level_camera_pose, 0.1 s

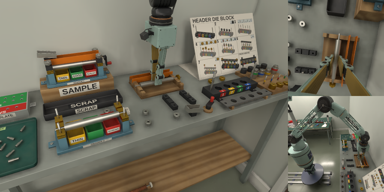R 69 425 780, 0 100 0, -41 0 91, 21. Base. Camera 472, 2 56 83, 100 -3 0
R517606445500600500459500591021 B500500500

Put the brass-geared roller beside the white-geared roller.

R517603445500600500459500591012
